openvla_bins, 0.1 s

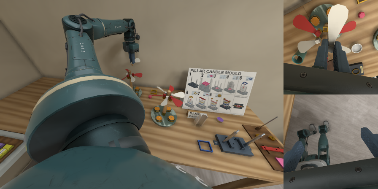R 480 155 -80, 0 76 65, 49 57 -66, 110. L -67 -236 678, 4 72 69, 69 48 -54, 12. Base. Head 61 41. Camera 1361, 0 -76 -65

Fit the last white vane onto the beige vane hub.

128 128 128 128 128 128 255 128 137 140 130 122 122 17 128 128 128 128 128
